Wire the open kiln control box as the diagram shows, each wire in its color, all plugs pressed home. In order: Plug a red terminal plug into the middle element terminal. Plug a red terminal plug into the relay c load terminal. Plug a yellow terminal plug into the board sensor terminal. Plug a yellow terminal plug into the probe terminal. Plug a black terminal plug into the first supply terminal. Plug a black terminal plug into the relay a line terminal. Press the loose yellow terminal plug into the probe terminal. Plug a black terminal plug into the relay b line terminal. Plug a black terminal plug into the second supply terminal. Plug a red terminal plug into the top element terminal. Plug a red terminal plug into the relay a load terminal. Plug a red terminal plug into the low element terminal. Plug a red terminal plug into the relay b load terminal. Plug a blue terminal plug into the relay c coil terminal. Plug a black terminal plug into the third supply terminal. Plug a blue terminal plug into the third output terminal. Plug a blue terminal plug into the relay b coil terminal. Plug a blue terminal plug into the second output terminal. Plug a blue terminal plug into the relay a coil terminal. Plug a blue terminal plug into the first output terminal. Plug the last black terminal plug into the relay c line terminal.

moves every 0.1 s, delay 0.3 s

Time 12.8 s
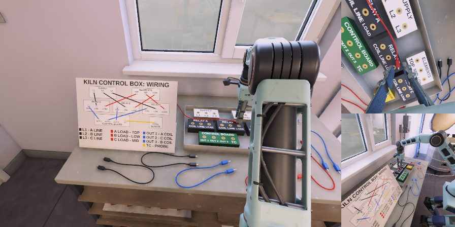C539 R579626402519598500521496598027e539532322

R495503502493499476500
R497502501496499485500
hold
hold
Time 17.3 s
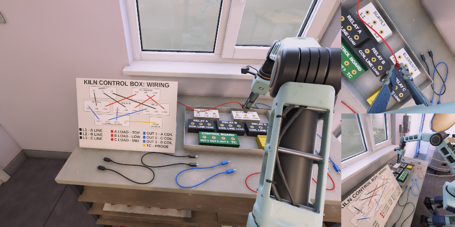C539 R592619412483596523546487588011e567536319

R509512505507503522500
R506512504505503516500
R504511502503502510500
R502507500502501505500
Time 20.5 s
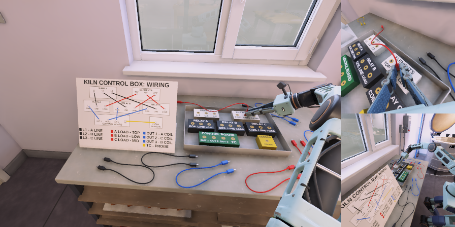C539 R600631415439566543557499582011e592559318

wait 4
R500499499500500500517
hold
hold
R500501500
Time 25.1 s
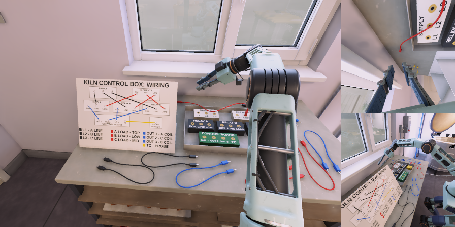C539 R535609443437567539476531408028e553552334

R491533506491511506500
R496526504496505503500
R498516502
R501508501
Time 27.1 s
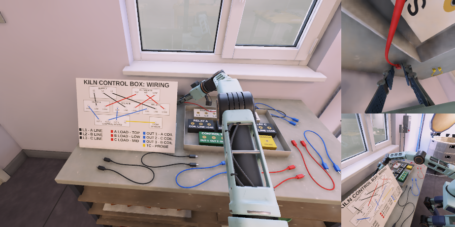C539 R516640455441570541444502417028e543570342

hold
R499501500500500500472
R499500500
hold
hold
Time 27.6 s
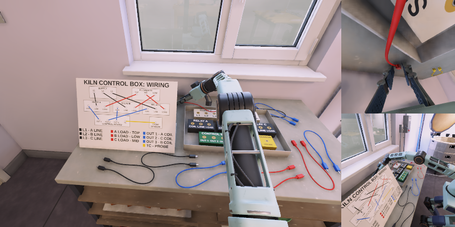C539 R516640455441570541444502417028e543570342

hold
hold
hold
R501492499
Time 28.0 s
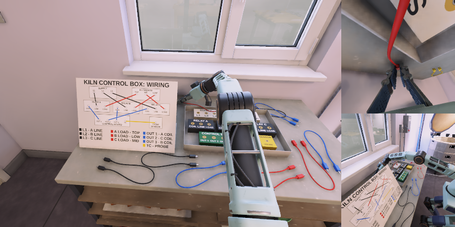C539 R516641455441570541444502417011e543570342

R502482497
R506471493
R511465488500499499500
R522459482505494495500e502462484
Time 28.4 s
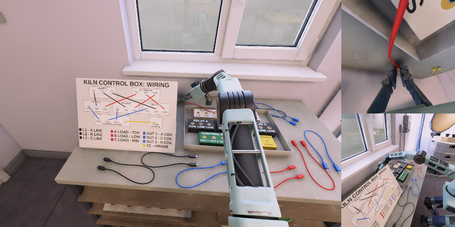C539 R516637454441569541444502417011e543567341

R533456476510488490500
R539461472514484486500
R543468471516481484500
R542476472516480483500
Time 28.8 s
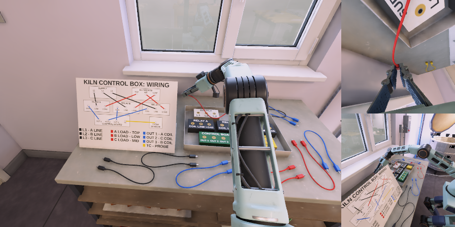C539 R525620447443571542452513413011e545551335

R543481473516480482500
R544485473516479482500
R544488473515479481500
R543491474514479481500
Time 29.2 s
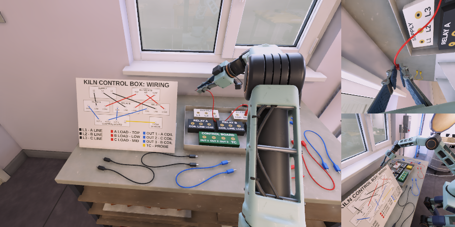C539 R544608435449573545484544411011e550535323

R541493474514480482500
R542496475514479482500
R543497475514479481500
R541499476512479481500
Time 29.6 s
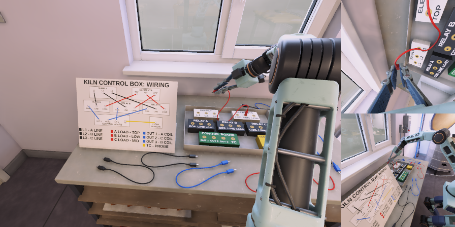C539 R560604425455576547520560422011e555529316

R541501476512479480500
R541503476512479481500
R540504476512478480500
R539507477511478480500
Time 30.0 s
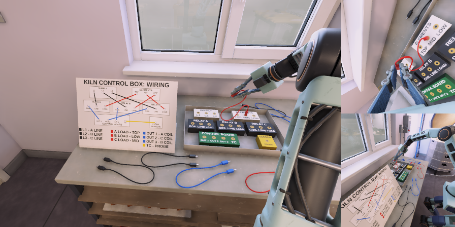C539 R581603413463578550562561451011e562523307

R539510478511479480500
R537512479510479480500
R536514479509479479500e511500492
R534518480509478479500e512502493
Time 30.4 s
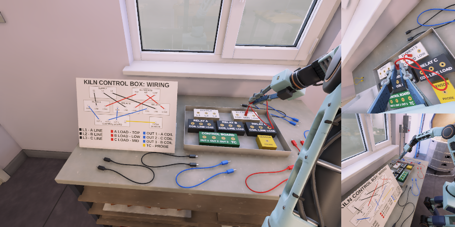C539 R596606404469579553586547482011e566522302

R532523481509479480500e515504494
R525526485507482482500
R517526490505486485500
R510523494503491491500
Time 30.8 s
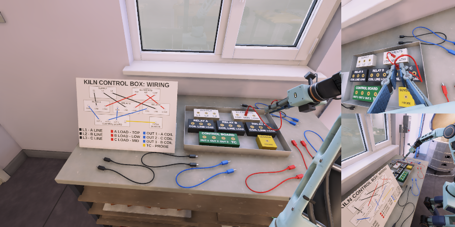C539 R613614394476580556597515520011e574522297

R505518497
R502511499
hold
hold
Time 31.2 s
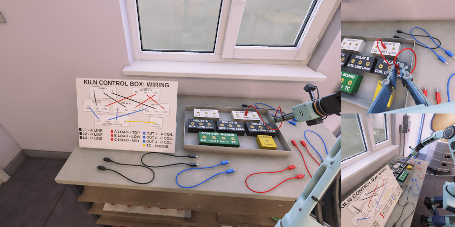C539 R618624391480580557594500534011e579525297

hold
R499502501501500500500
R498504501502500499500
R499506500
R500505500
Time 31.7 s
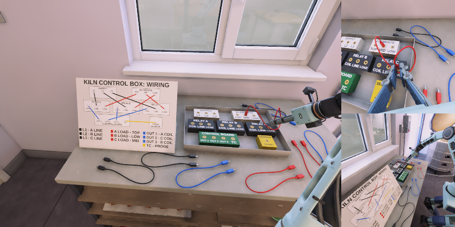C539 R618625391480580557594500534011e579525297

R500505500
R500504500
R500504500
R500504500
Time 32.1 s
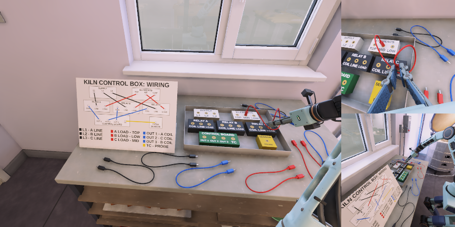C539 R618627391480579558594498534011e580526297

R500504500
hold
hold
R500506500
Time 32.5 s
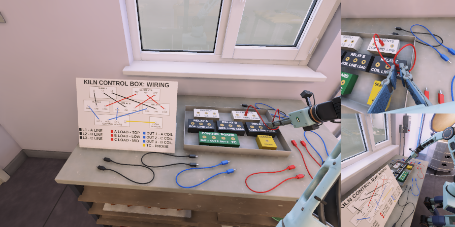C539 R618629391480579558594498534011e580526297

R500509500
R500512500
R500513500
R500513501
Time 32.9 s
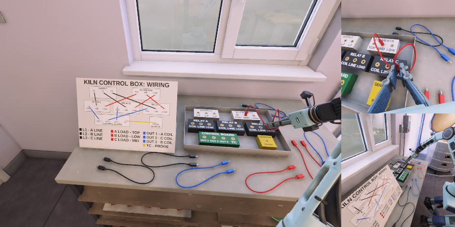C539 R618629391480579559594498534011e581527298

hold
R500505500
R500502500
R500500500
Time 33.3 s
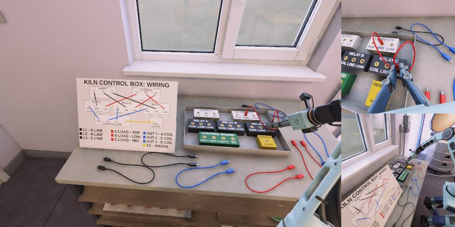C539 R618631391480579559594498534011e582527298

R500499500
hold
hold
R500499500500500500510
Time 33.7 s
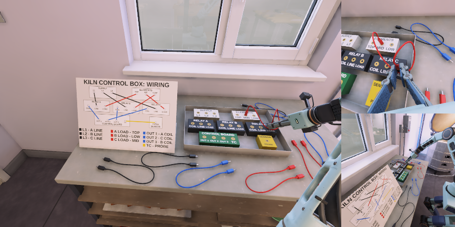C539 R618630391480579558594498534011e581527297

R500499500500500500506
hold
R500500499
R501497497
R502492494
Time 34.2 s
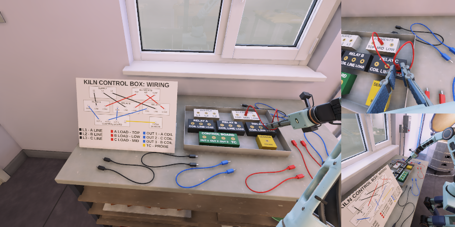C539 R618630391480579558594498534017e581527298

R503486489
R505480485
R507474481
R508471479
